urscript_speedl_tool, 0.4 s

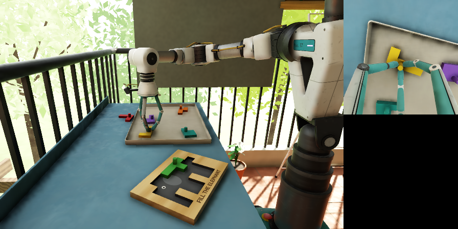R -97 354 838, 0 100 0, 25 0 97, 13, tips 0 -13 199, 11 6 200, -11 6 200. Base. Camera 386, 0 33 94, 100 0 0

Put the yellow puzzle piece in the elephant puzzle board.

speedl(in_tool([0.000, 0.000, -0.018, 0.00, 0.00, 0.00]), a=5)
rq_move(255)
set_thumb([0.000, 0.024, -0.009])
set_index([-0.034, -0.019, -0.014])
set_middle([0.033, -0.018, -0.014])
set_base([0.000, 0.000, 0.000])
